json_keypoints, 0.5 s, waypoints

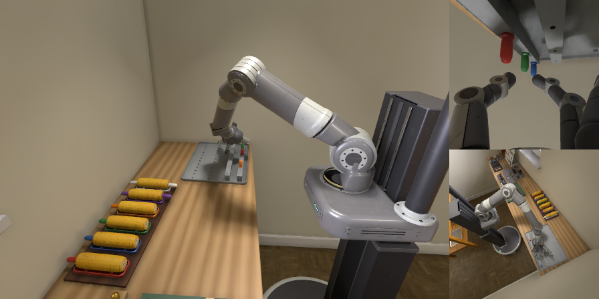R 378 -592 96, -37 -73 -58, 89 -45 0, 27, tips 0 -26 176, 30 122 159, 0 24 178, -30 125 157. Base. Camera 413 692 660, 4 -90 -43, -100 -4 1
{"arm": {"points": [421.8, -504.4, 165.6, 356.7, -581.3, 96.3, 398.7, -602.5, 96.3], "thumb": [0.0, -26.2, 175.8], "index": [30.3, 122.2, 159.3], "middle": [0.0, 24.1, 178.3], "ring": [-30.3, 124.5, 157.0]}, "base": [0.0, 0.0, 0.000]}

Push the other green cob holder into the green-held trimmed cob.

{"arm": {"points": [415.7, -521.9, 143.5, 350.6, -598.9, 74.3, 392.8, -620.1, 74.4], "thumb": [0.0, -26.5, 175.7], "index": [30.3, 125.7, 155.9], "middle": [0.0, 24.2, 178.3], "ring": [-30.3, 124.8, 156.8]}}
